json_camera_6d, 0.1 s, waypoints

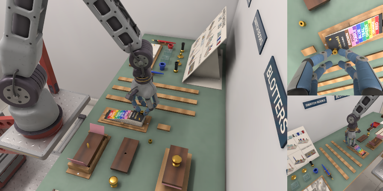R 5 50 855, 5 72 69, -80 -38 46, 15, tips 18 -15 147, 18 16 146, -18 15 147, -18 -15 147. Base. Camera 1498, 0 -76 -65
{"arm": {"position": [0.005, 0.050, 0.855], "rotation": [-0.594, 0.577, -0.561, -0.803, -0.384, 0.456], "gripper": 0.015, "thumb": [0.018, -0.015, 0.147], "index": [0.018, 0.016, 0.146], "middle": [-0.018, 0.015, 0.147], "ring": [-0.018, -0.015, 0.147]}, "base": [0.000, 0.000, 0.000]}

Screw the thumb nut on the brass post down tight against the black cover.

{"arm": {"position": [0.005, 0.051, 0.854], "rotation": [-0.597, 0.575, -0.560, -0.801, -0.385, 0.459], "gripper": 0.000, "thumb": [0.018, -0.010, 0.145], "index": [0.018, 0.009, 0.144], "middle": [-0.018, 0.009, 0.145], "ring": [-0.018, -0.009, 0.145]}, "base": [0.000, 0.001, 0.000]}
